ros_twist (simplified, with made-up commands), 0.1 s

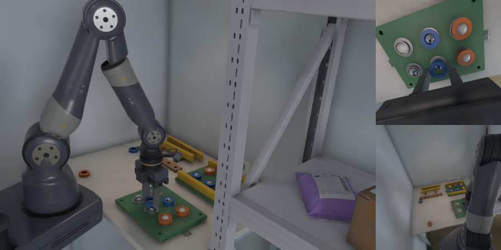R 274 -186 862, 1 -1 -100, -31 -95 1, 40. Base. Camera -501 -753 1481, 81 47 -36, 52 -85 5

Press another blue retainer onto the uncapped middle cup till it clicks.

twist: {linear: {x: -0.006, y: -0.001, z: -0.035}, angular: {x: -0.05, y: -0.30, z: 0.00}}
gripper: {position: 0.001}
cmd_vel: {linear: {x: 0.000, y: 0.000}, angular: {z: 0.00}}
